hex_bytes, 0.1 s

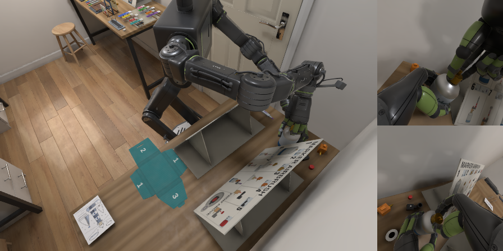R 358 680 465, 1 100 1, -35 1 -94, 22, tips 16 27 124, 24 64 126, 7 65 125, -10 43 56, -22 42 51. L 359 756 466, -53 42 -74, -81 0 58, 59, tips 15 -10 124, 21 -83 125, 4 -85 126, -12 -84 122, -28 -80 109. Base. Camera 825, -7 80 60, 100 9 0

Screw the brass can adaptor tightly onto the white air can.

8057FB7FB7F2809868EBC8008008008008008008008008008008008008008008008008008008008008008AF800800800800800800800800800800800800800800800800800800
